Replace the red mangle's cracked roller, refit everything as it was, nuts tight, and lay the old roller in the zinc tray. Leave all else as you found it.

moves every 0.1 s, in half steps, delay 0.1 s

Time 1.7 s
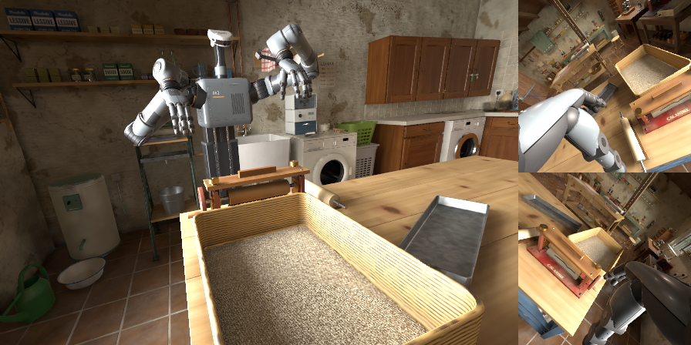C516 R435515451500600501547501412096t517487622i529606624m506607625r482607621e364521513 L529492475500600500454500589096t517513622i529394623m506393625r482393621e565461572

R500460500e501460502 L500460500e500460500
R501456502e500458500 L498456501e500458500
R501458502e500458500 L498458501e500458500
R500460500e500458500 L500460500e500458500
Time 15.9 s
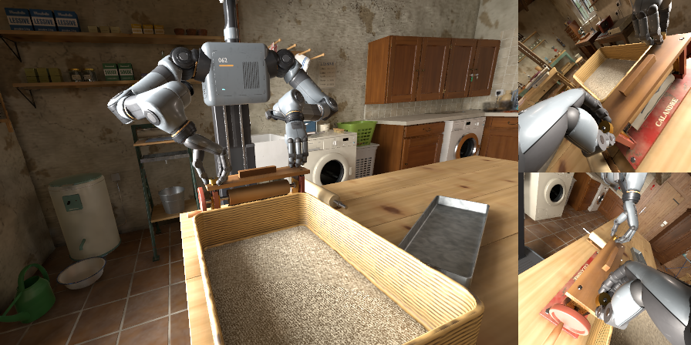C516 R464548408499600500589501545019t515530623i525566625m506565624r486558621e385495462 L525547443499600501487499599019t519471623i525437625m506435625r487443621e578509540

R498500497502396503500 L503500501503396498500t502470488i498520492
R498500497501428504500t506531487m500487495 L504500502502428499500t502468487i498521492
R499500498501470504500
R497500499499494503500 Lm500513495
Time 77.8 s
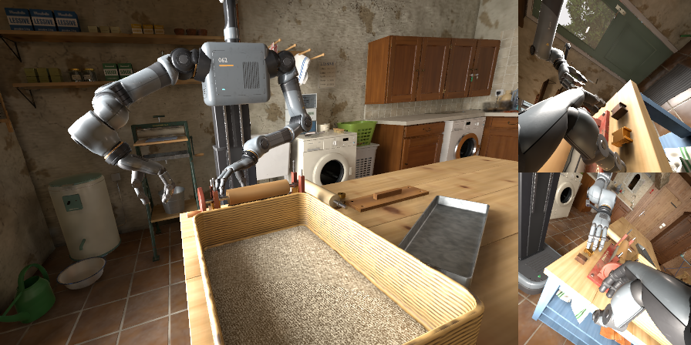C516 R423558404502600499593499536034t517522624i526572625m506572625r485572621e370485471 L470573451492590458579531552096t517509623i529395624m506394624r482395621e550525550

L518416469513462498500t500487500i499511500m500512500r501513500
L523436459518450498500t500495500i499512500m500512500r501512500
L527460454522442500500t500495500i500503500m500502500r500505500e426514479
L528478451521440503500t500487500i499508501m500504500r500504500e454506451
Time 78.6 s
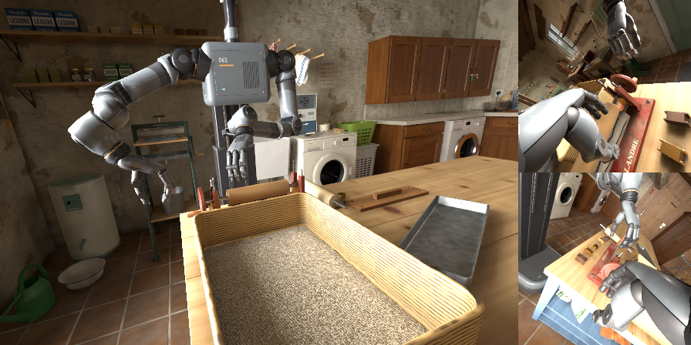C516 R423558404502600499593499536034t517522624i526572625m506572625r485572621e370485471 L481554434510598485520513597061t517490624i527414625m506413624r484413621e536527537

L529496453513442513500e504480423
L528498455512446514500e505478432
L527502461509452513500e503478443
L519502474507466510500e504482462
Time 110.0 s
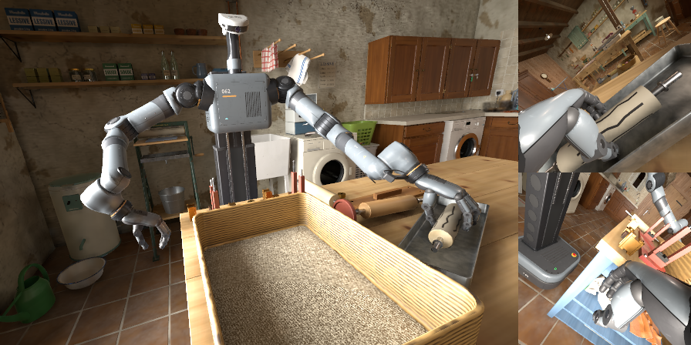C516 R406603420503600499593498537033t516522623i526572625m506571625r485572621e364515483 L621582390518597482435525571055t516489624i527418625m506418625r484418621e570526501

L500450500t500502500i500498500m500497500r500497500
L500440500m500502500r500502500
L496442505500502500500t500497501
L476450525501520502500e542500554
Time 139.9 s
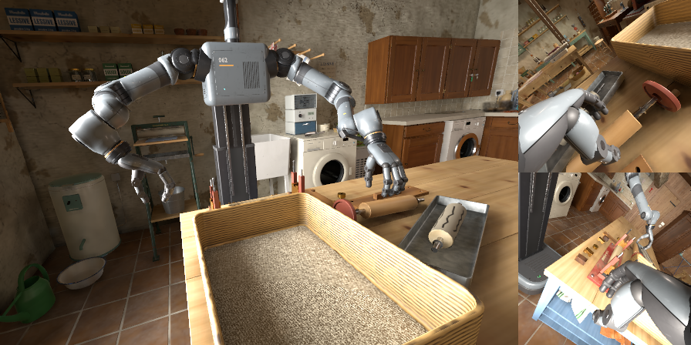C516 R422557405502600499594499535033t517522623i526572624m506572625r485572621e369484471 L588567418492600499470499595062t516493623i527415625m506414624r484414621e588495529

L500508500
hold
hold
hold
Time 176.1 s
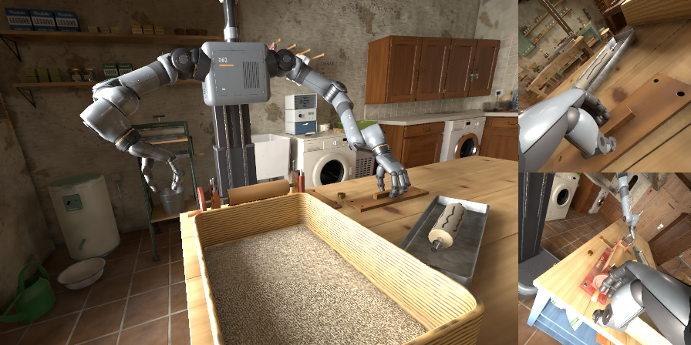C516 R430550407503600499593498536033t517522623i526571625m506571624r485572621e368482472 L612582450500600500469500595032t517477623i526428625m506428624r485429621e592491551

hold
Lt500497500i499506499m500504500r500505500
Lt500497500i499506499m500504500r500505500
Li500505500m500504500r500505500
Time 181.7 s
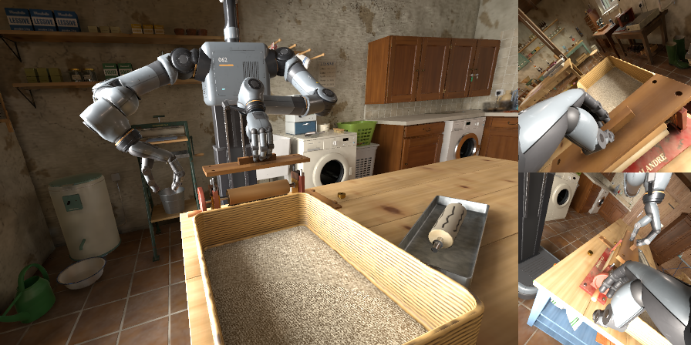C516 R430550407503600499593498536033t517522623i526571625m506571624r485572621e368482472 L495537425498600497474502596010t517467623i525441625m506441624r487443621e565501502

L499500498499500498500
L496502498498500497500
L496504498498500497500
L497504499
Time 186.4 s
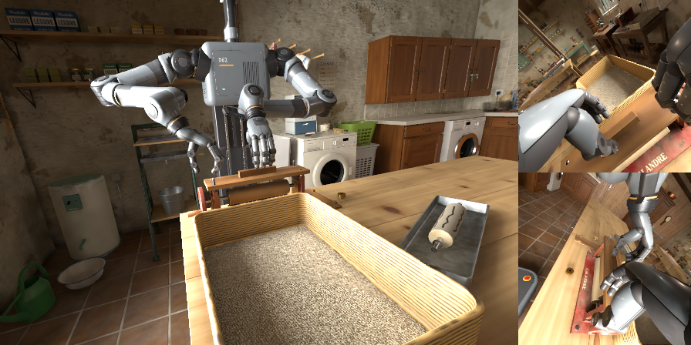C516 R455545428501600499600499498042t517517623i526576624m506576624r485576621e362479480 L495541425499600496474503596042t517483624i526424625m506424624r485424621e564502502

Le461552535
Le453554541
Le448550541
L503500501e452540536
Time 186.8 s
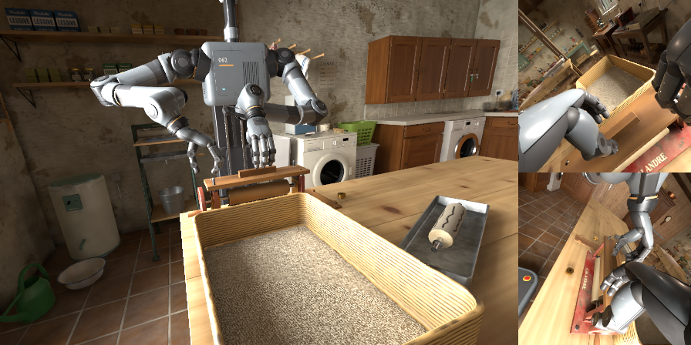C516 R455545428501600499600499498042t517517623i526576624m506576624r485576621e362479480 L495541425499600497474503597042t517483624i526424625m506424624r485424621e557511509

Le471522521
hold
hold
hold
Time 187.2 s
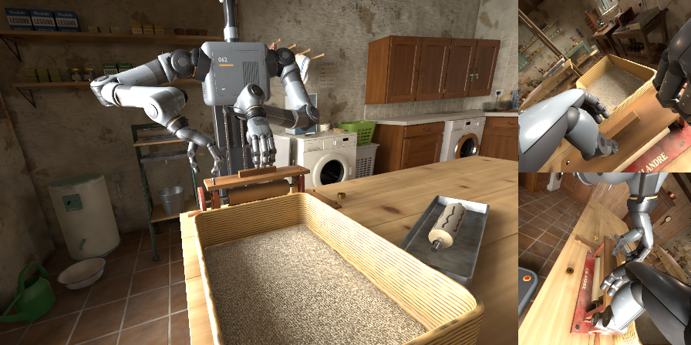C516 R455545428501600499600499498042t517517623i526576624m506576624r485576621e362478480 L495541425499600497474503597042t517483624i526424625m506424624r485424621e551517514

R535500527501516502500 L532482515500510500500
R569500558501530502500 L566468531502520499500
R587496574498536501500 L591480541502524499500
R590496575498536501500 L599500545500526500500
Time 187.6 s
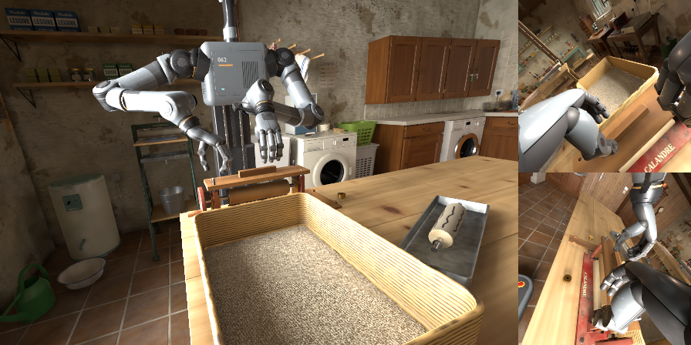C516 R464545436500600500599500484042t517517623i526576624m506576624r485576621e363483481 L504537428499600497483503599042t517483624i526424625m506424624r485424621e557516518

R587502570500538500500 L599512545502528499500e587472582
R579514563500536500500 L597514542502528499500e584460581
R565542551500530500500 L596514540502528499500
R547572539497522499500 L594514541502528499500
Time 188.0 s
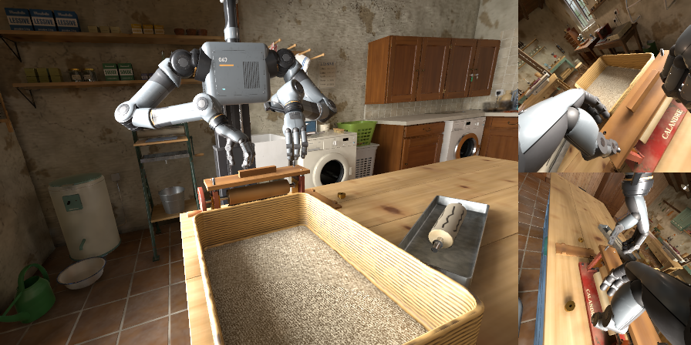C516 R482547450499600501591501459042t517517623i526576624m506576624r485576621e374503487 L525540438499600498504502600042t517483624i526424625m506424624r485424621e575511535

R527594523 L595514543502528499500
R511602510500504500500 L595514543502528499500
R500602500 L597514542502528499500
R498590497 L596516540502528499500
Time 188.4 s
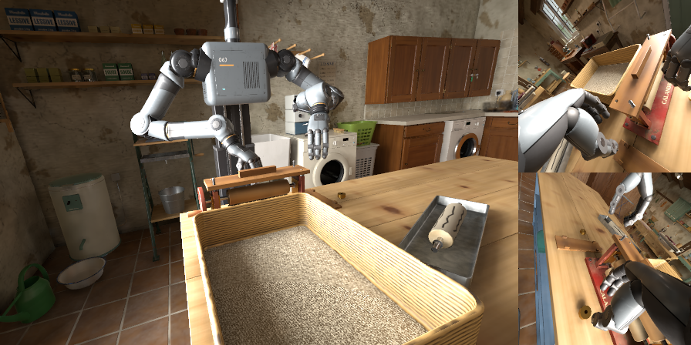C516 R487567455498600501587502451042t517517623i526576624m506576624r485576621e382513495 L546543447500600499525501597042t517483624i526424625m506424624r485424621e589497551

R499560498499498498500 L594520541502528499500
R498530501 L591528541502526499500
R498510501 L579548537502522499500
R500502500 L563570530502518499500
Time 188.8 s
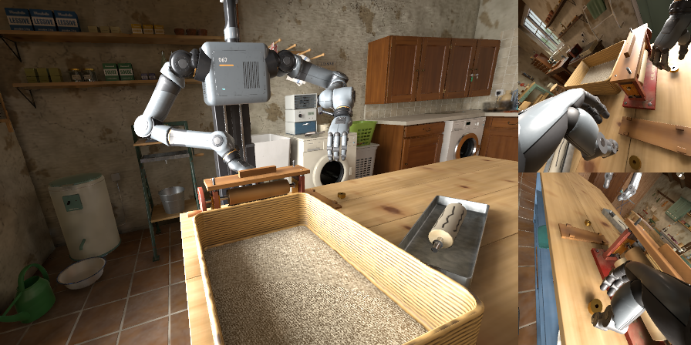C516 R487579454499600501588501452042t517517623i526576624m506576624r485576621e384515498 L566548455501600500543500590042t517483624i526424625m506424624r485424621e597479561

L538590518502512499500
L517600508
L504600502500502500500
L501588502
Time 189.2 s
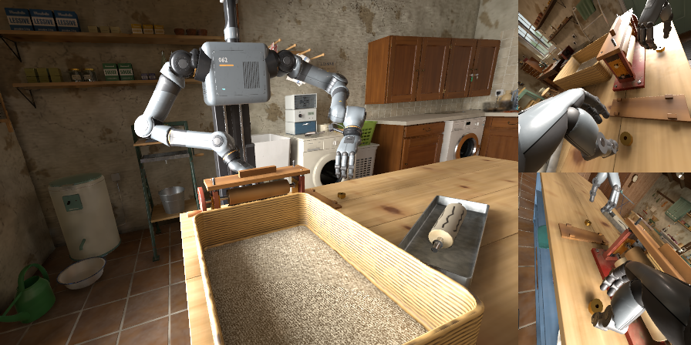C516 R487579454499600501588501452042t517517623i526576624m506576624r485576621e384515498 L573567459501600500550499587042t517483624i526424625m506424624r485424621e596482560

L498558501
L498530501
hold
L500502500
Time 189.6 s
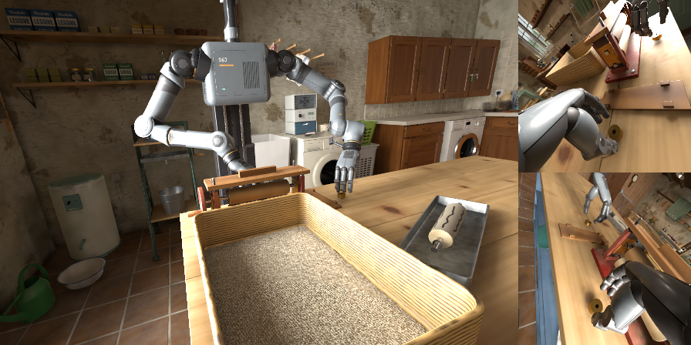C516 R487579454499600501588501452042t517517623i526576624m506576624r485576621e384515498 L573578459501600500550499587042t517483624i526424625m506424624r485424621e593489558

hold
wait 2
R499512498 L497510499
R498524497499500503500 L494522499
R498532497 L494534499
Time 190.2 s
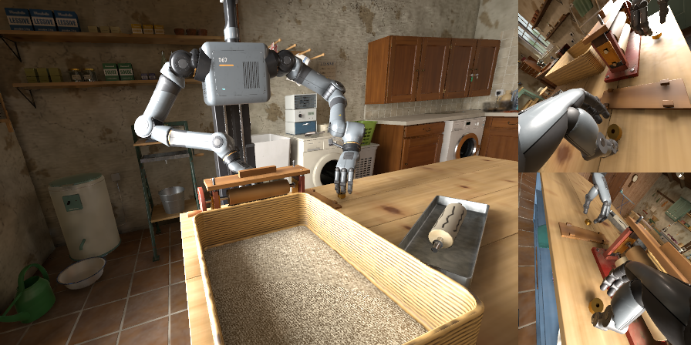C516 R486580454499600501588501452042t517517623i526576624m506576624r485576621e384515498 L573580459501600500550499587042t517483624i526424625m506424624r485424621e592490558

R499534498 L500536500
R500524500 L500524500
hold
hold
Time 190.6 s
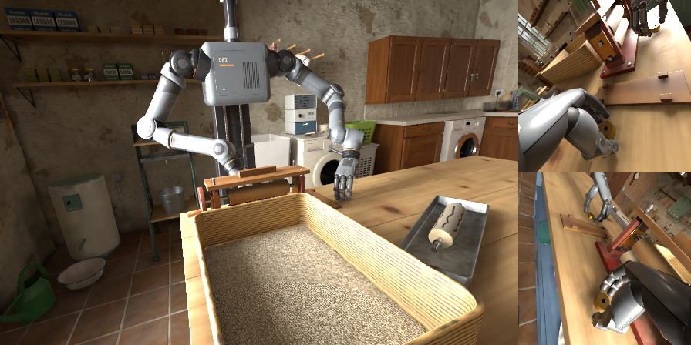C516 R486586454498600500588502452042t517517623i526576624m506576624r485576621e386517499 L573586458501600500550499587042t517483624i526424625m506424624r485424621e590494556

hold
Rt500507500i500495500m500495500r501494500 Lt500492500i499506500m500505500r501506500
Rt500512500i499490500m500489500r501488500 Lt500487500i499512500m500511500r501512500
Rt500513500i499489500m500489500r501487500 Li499512499m500512500r501512500
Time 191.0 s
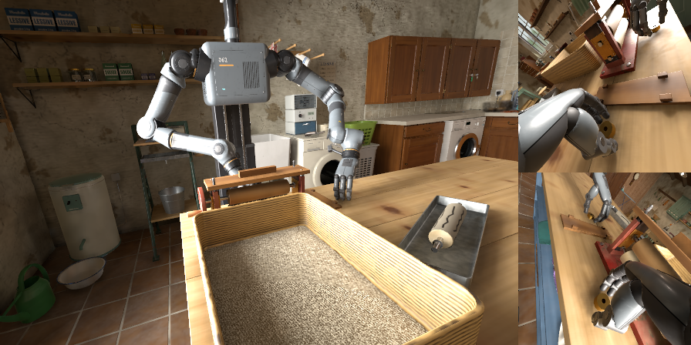C516 R486586454498600500588502452037t517520624i526574624m506574624r485573621e386517499 L573585459501600500550499587036t517479624i526427625m506427624r485427621e590494556

Rt500501500i500498500m500499500r500496500 Lt500498499i499506499m500505500r501506500
Rt501506498i500498499m500501499r500499500 Lt500499499m500501500r500504500
Rt502518494i499492497m500498498 Lt501486496i499507498m500501499r500504500
Rt504531488i499484495m500491497r500498500 Lt503473492i499513497m500506498
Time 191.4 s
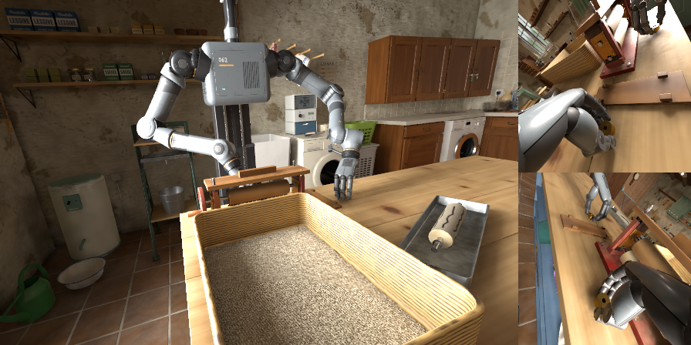C516 R486586454498600500588502452024t517528623i525568624m506569624r486566621e386517499 L573585459501600500550499587024t517475624i525434625m506434625r486436621e590494556

Rt502522493i499487497m500492498 Lt504466487i498518494m500508497
Rt502517495i499488497m500493498 Lt504470488i498520493m500509496
Ri499487497m500492498 Lt504474490i498520493r500501500
R500494500t503518494 L500492500t504480494i499517495m500508497
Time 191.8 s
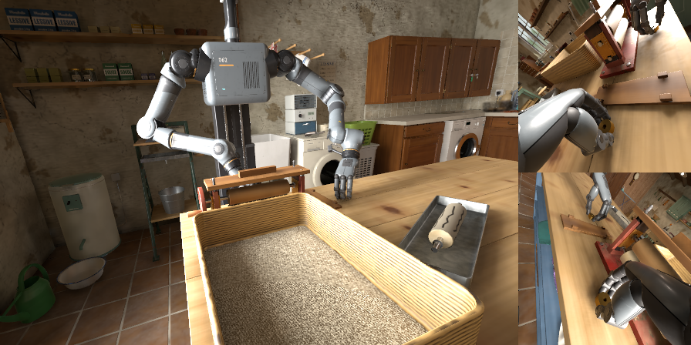C516 R486586454498600500588502452021t516531622i525568624m506568624r486564621e386517499 L573586459501600500550499587020t516469623i525433625m506434624r486439621e590494556

R499482498 L502480499
R499454498t503520493i499487496 L496458498500498500500
R500420500t504520493m500492497 L485428495t504479493i499516495m500507498
R498396501t504522492i499486495 L469414489t504475491i499517494
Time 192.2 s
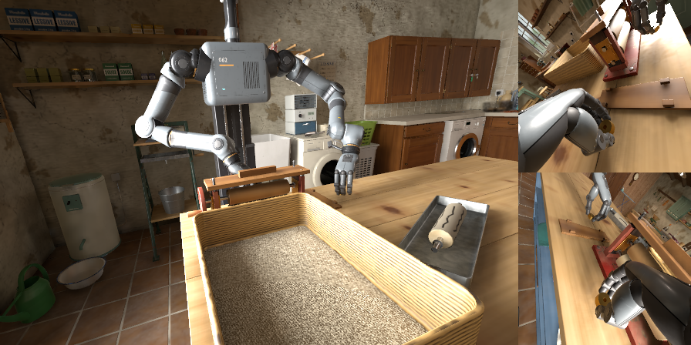C516 R486579453498600500588502452021t516531623i525567624m506568624r486564621e385516498 L572579458501600500549499587020t516471623i525434625m506435624r486440621e591492557

R498390501t504525491i499484495m500490497 L453416483500498500500t505472489i498519493m500508497
R498392497500504500500t504526490 L441426479t505469488i498521493m500509497
R495394489500508500500t504528489i499482494m500489496r500498500 L434432476500496500500m500509496
R487404473500518500500 L429436475501496502500t505470488
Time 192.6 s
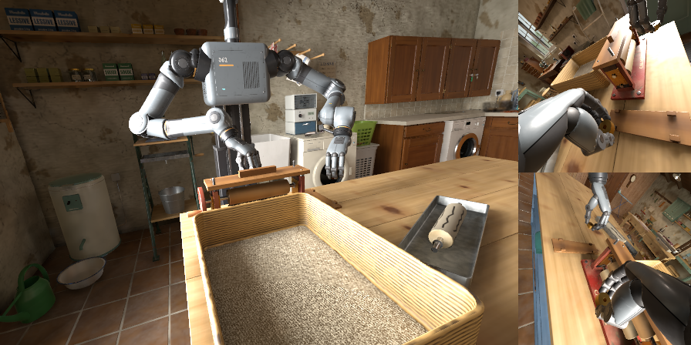C516 R486556453498600500587502450020t516531623i525567624m506568624r486564621e381512494 L562562455501600500548499588020t516470623i525434625m506435624r486440621e593488559

R475422447500532500500 L429436475501496502500t506471488
R466446429500542500500 L429436475t505472489i498520493
R461468418498548501500 L429438475500496500500t505474490
R458484415498550501500 L426438474
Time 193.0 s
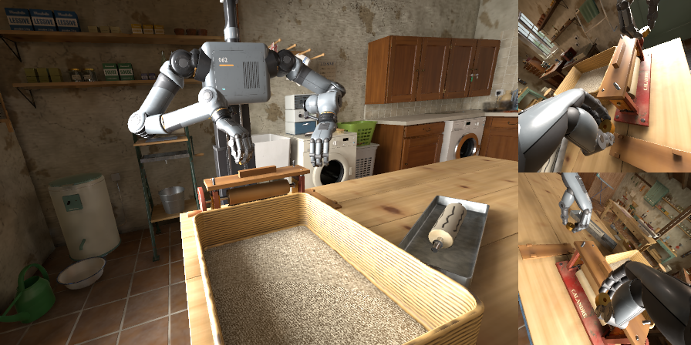C516 R480541441498600501572502431020t515531623i525567624m506568624r486562621e382512492 L546548450501600501546499589020t516470623i525433625m506435624r486440621e592492554

R460490416497550499500 L426438474498496501500
R460492416497552499500 L431458476i498519493m500508497
R460492416498552501500 L439490480501498502500t505475490
R462498420498548501500t506527489 L454510485501498502500t505475491
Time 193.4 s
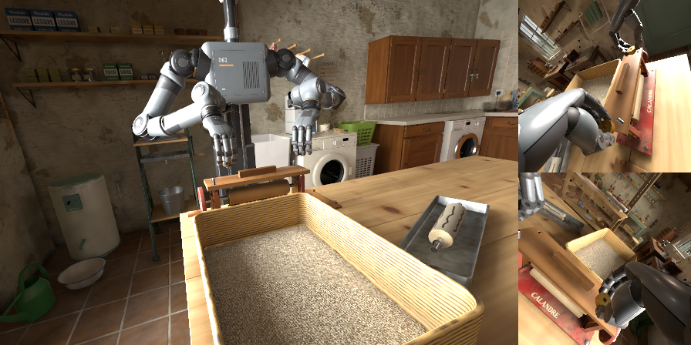C516 R471539423499600501541501409020t515531623i525567624m506568624r486562621e386515491 L531538445500600500543500590020t517470623i525433625m506435624r486440621e588498544

R463506426498544501500 L475510490t505474490
R473510444498534501500 L489504498t505471489i498521493
R485506469498522501500 Lm500509497
R494502487 Lt504470488
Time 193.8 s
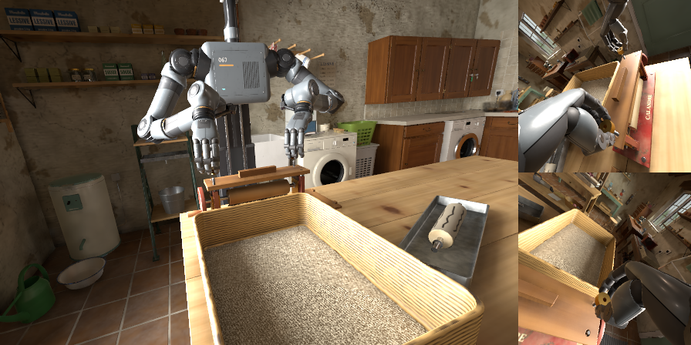C516 R464541409498600501513501401020t517531623i525567624m506568624r486562621e392517487 L526540443500600501543499590020t517470623i525433625m506435624r486440621e585502540

L501500502t504471489
hold
Lt505473490i498520493m500508497
Lt505474491
Lt505475491i498519494
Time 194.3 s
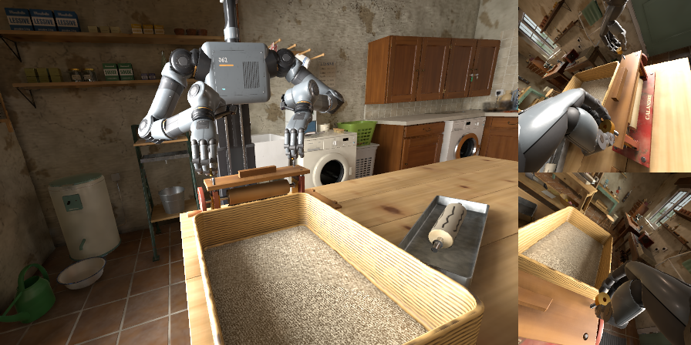C516 R463541408498600501511501401020t517531623i525567624m506568624r486562621e393517486 L526540443500600500543500590020t517470623i525433625m506435624r486440621e585502540

hold
Lt504475491
Lm500507497
R501502502499502498500 L500500500
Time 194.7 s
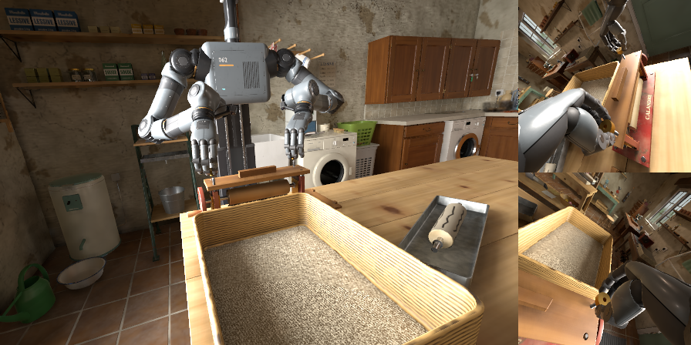C516 R463541408498600501511501401020t517531623i525567624m506568624r486562621e393517486 L526540443500600500543500590020t517471623i525433625m506435624r486440621e585502540

R503504505 L498504501499498498500t504476492i498518494
R503504505502502499500
R502502503 L499504503
R500502500
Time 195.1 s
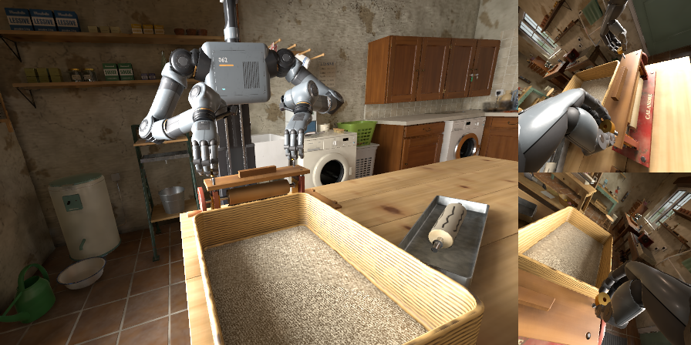C516 R464541409499600501510501400020t517531623i525567624m506568624r486562621e394518487 L526541443500600500542500591020t517471623i525433625m506435624r486440621e585502540

L500502500
hold
hold
hold
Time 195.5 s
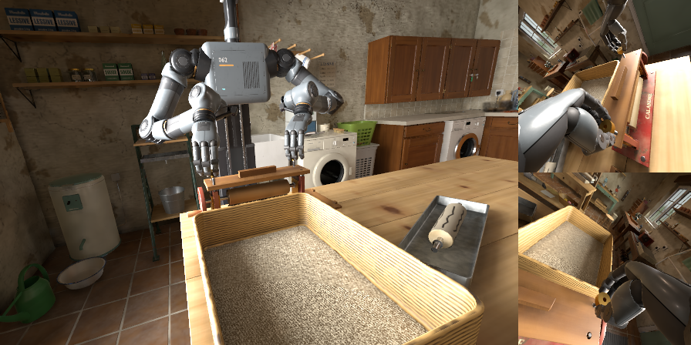C516 R464542409499600501510501400020t517531623i525567624m506568624r486562621e394518487 L526541443501600500542500591020t517471623i525433625m506435624r486440621e585502541

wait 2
R501500497 L499500498502502499500
R501502497 L499504498
R500506500 L500506500
R500508500 L499508503
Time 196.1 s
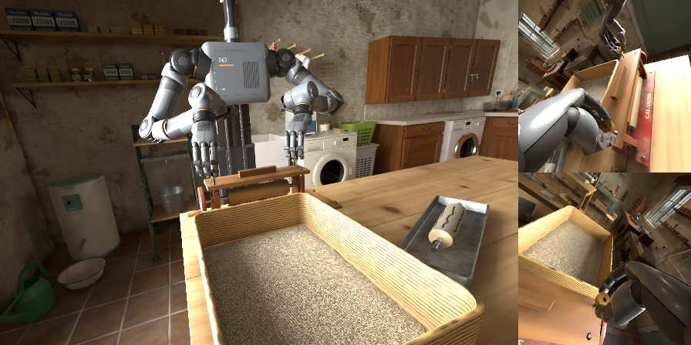C516 R464542409499600501510501400020t517531623i525567624m506568624r486562621e394518487 L526542443501600501543499590020t517471623i525433625m506435624r486440621e585502540

R500506500 L499506503
R501504502
Rt504526490m500488496
hold
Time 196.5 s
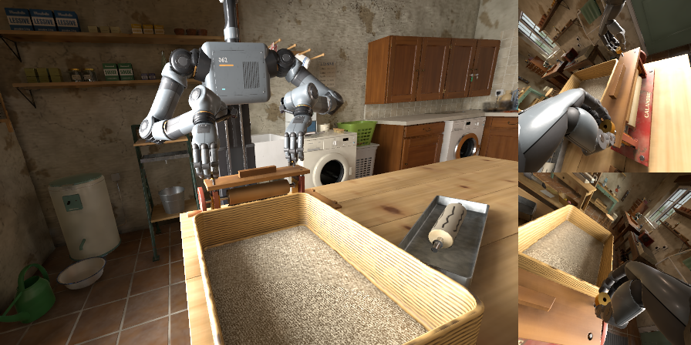C516 R464543409499600501510501400020t517531623i525567624m506568624r486562621e394518487 L526543443501600501543499590020t517471623i525433625m506435624r486440621e584502540

hold
Lt503476491i498519493
hold
hold
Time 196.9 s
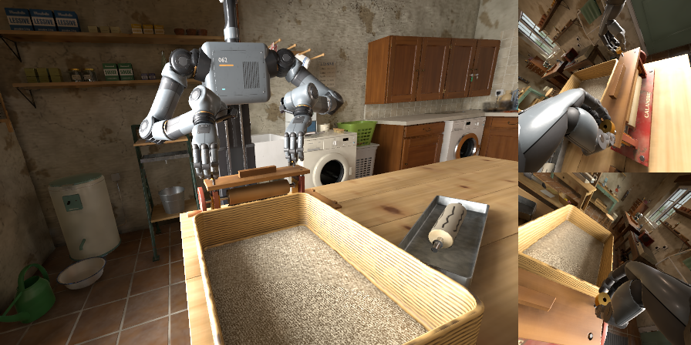C516 R464543409499600501510501400020t516531623i525567624m506567624r486562621e394518487 L526543443501600501543499590020t517471623i525434625m506435624r486440621e584503540

R500504500 L500506500t504472490i498520493m500508497
R500510500e493496500 L501512502t504470489i498521493
R500514500 L501514502i498521492
R500512500498504501500 L501512502500506500500
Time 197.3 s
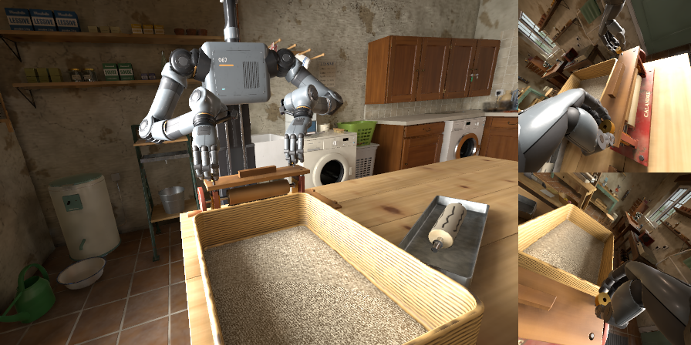C516 R464545409499600501510501400020t516531623i525567624m506567624r486562621e393518487 L526545443501600501543499590020t516470623i525434625m506435624r486440621e584503541

R500506500497534499500 L500508500500534500500t505472490i498520493
R500500500499566498500 L500502500500566500500t505473490
R502498499500582500500 L501502502501582502500
R502498499498580501500 L501502502501580502500t505474491i498518494
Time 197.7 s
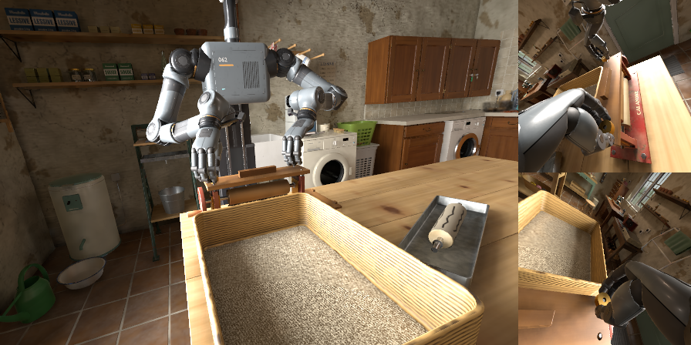C516 R464546409499600501478501402020t516531623i525567624m506567624r486562621e400521488 L526546443501600500569499572020t516471623i525434625m506435624r486440621e588498537

R500498500498550501500 L500502500501550502500t505475491m500507497
R498498501498518501500
R498498501500504500500 L499500503500504500500
Lt504474490
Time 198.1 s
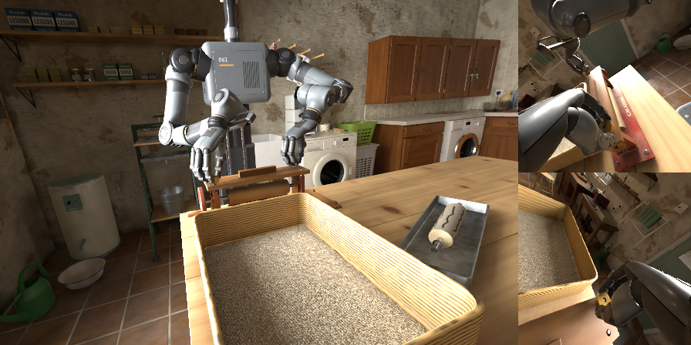C516 R464546408498600500450499414020t516531623i525567624m506567624r486562621e412524487 L526546443501600500588500548020t517471624i525434625m506436624r486440621e591491530

hold
Lt505473490i498519493
hold
Lt505472489i498520492m500508497
R498498501
Lt505471489i498521493
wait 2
Rt503514496i499491498m500494498 Lt502484496i499511497m500504499
R497496499t500501500i500499500m500499500 Lt501500500i500500499m500501500
Rt500499500i500501500m500501500r500501500 L498498501t500501500i500499500m500499500r500499500
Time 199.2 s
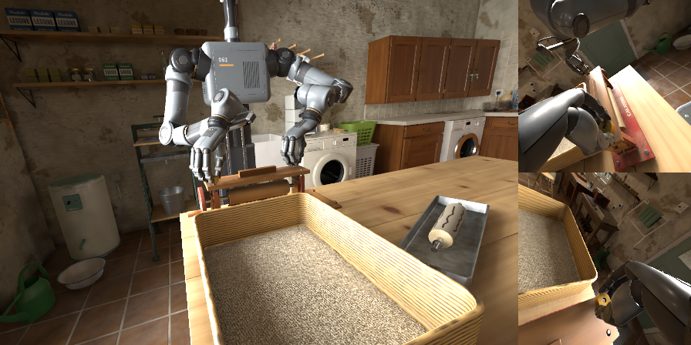C516 R464546408499600501450500414021t516530623i525567624m506567624r486562621e412524487 L526546443500600500588500548020t517471624i525434625m506435624r486440621e591491530

R497496499500494500500t500499500i500502500m500502500r500502500e487496494 L497498499502492499500t500501500i500498500m500498500r500498500
R498498501500466500500t500499500i500502500m500503500r500503500 L498498501502460499500t500501500i500498500m500498500r500497500
R498500501500434500500t500499500i500503500m500503500r500504500 L497500502499426498500t500502500i500498500m500497500r500496500e484540549
R497500502503418501500t500490499i501508500m500508500r499512500 L497498502497408499500t500509500i501493500m500491500r499488500
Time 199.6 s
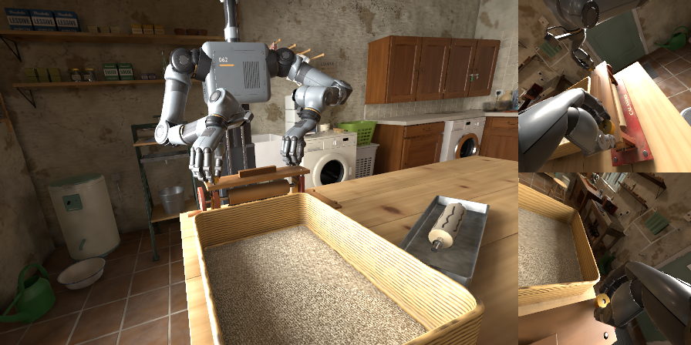C516 R464546408498600501465500406027t516526624i526569624m506570624r486564621e408523486 L526546443501600501577498564026t516474624i526431625m506433624r486438621e591492532

R497500502503416501500t500483499i501514500m500513500r499516500 L497498502497402499500t500514500i501488500m500484500r499485500
R498502501502416499500t500479499i502518500m500517500r499514500 L499498498499402498500t500517500i502484500m500480500r498480500
R501502502502416499500t500483500i502517500m500516500r499516500 L503498493499408498500t500517500i502483500m500482500r499484500
R500502500503416498500i501509500m500509500r499512500 L515500483499442498500i501490500m500491500r499486500
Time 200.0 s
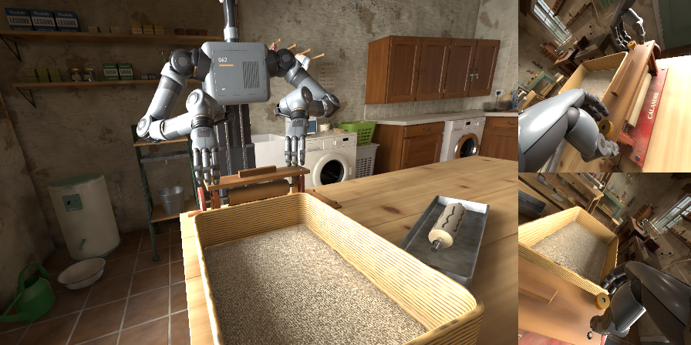C516 R463546408498600500525501403060t516509623i527585625m506585625r484580621e391517488 L525546443500600501518499598057t516489624i527417625m506414625r484419622e581506541

R501502497503420498500t500496501i500503500e440442470 L525502472499478498500
R502502482502450499500 L531502463
R502502463500482500500 L531504463
R504504452 L520504475
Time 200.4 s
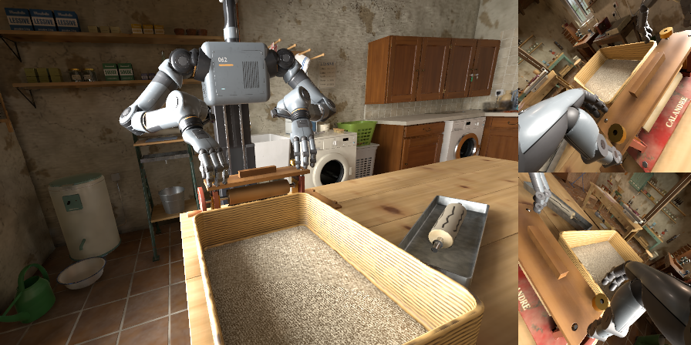C516 R463546406498600501565502424073t516502624i528591625m506591625r484590622e380507482 L530546437501600501501499600072t516498624i528410625m506409625r483409622e576510539

R504502452 L507500486
R504500469 L500498493
R503500486 L499498496
R502500496
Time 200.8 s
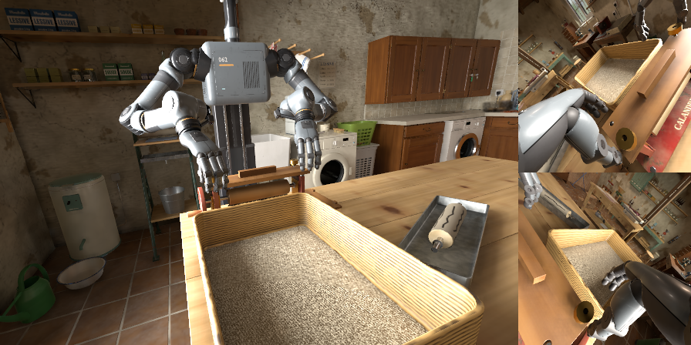C516 R464547397498600501565502424073t516502624i528591625m506591625r484590621e384506476 L532546434501600501501499600072t516498624i528410625m506409625r483409622e576510537

L502500499
hold
hold
hold
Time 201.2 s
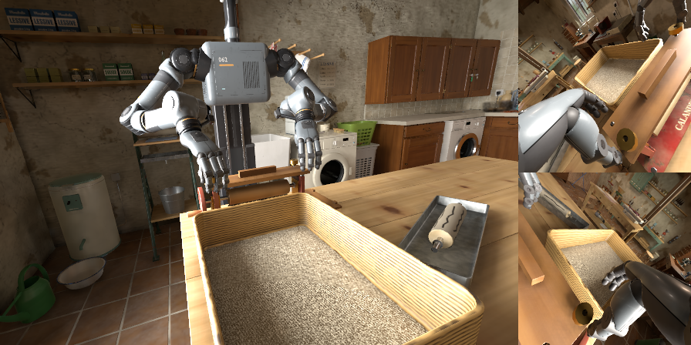C516 R465547397498600501565502424073t516502624i528591625m506591625r484590621e384506476 L532546434501600501501499600072t516498624i528410625m506409625r483409622e576510536

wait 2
R504500499 L492498496
R511500505502498499500 L485498488498498501500
R513500523 L484500472
R516500540 L483500459
